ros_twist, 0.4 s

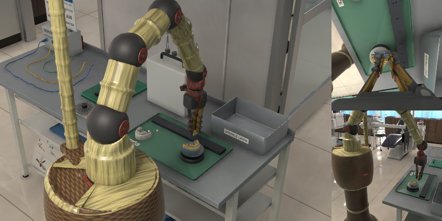R 543 314 118, -1 0 -100, 99 16 -1, 17. Base. Camera -417 -1181 1355, 41 74 -54, 88 -48 0

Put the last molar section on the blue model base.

twist: {linear: {x: -0.001, y: -0.007, z: -0.025}, angular: {x: -0.01, y: -0.01, z: -0.15}}
gripper: {position: 0.010}
cmd_vel: {linear: {x: 0.000, y: 0.000}, angular: {z: 0.000}}
